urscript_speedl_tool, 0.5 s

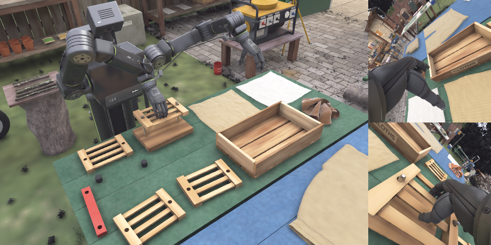R -147 738 1064, 0 100 0, 55 0 -83, 50, tips 13 9 104, 17 71 105, 3 72 105, -11 72 102, -23 68 92. L 248 607 1187, -1 100 0, -75 0 66, 81, tips 13 10 103, 18 -89 104, 3 -90 105, -11 -90 102, -24 -88 86. Base. Camera 858, -4 60 80, 100 6 0

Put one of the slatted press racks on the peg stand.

speedl(in_tool([0.001, -0.001, 0.025, 0.00, 0.00, 0.00]), a=5) # right
rq_move(145) # right
set_thumb([0.000, 0.000, 0.000]) # right
set_index([0.000, 0.000, 0.000]) # right
set_middle([0.000, 0.000, 0.000]) # right
set_ring([0.000, 0.000, 0.000]) # right
set_little([0.000, 0.000, 0.000]) # right
speedl(in_tool([0.000, 0.000, 0.000, 0.00, 0.00, 0.00]), a=5) # left
rq_move(0) # left
set_thumb([0.000, 0.000, 0.000]) # left
set_index([0.000, 0.000, 0.000]) # left
set_middle([0.000, 0.000, 0.000]) # left
set_ring([0.000, 0.000, 0.000]) # left
set_little([0.000, 0.000, 0.000]) # left
set_base([0.000, 0.000, 0.000])
